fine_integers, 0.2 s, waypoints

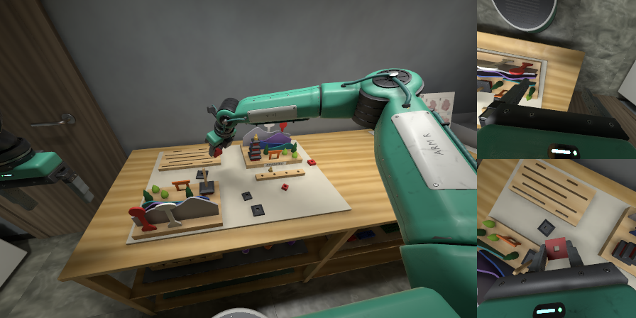R 683 -5 174, 33 27 -90, 64 -77 0, 39. L 431 365 255, 0 0 -100, 0 100 0, 110. Base. Head -9 39. Camera 139 -12 567, 76 -13 -63, -16 -99 0
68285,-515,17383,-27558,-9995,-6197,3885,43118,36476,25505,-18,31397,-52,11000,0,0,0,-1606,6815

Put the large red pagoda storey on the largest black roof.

65890,918,18686,-25757,-13060,-5665,2672,43115,36461,25511,-19,31400,-29,11000,2,-3,1,-1614,6815
